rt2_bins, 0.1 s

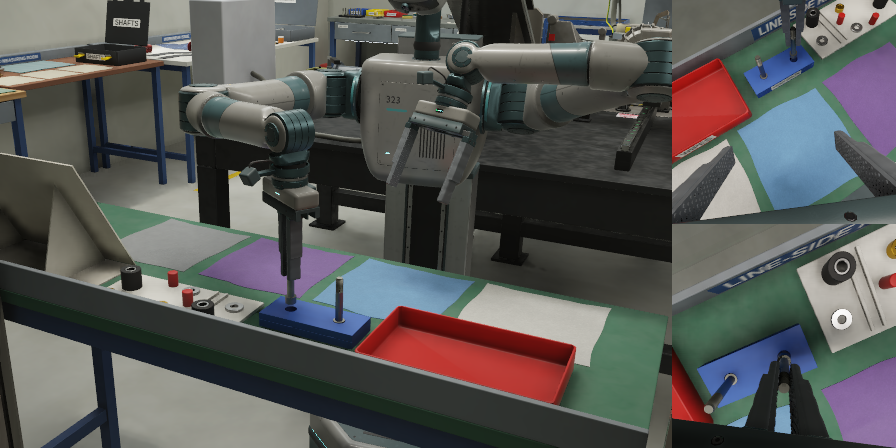R 684 -99 105, 0 0 -100, -64 -77 0, 13. L 483 87 226, 38 -24 -89, -53 -85 0, 128. Base. Camera 1837 370 645, -89 -30 -34, -32 95 1

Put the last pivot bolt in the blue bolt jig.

0 128 128 127 128 128 128 255 128 128 128 128 128 128 0 128 128 128
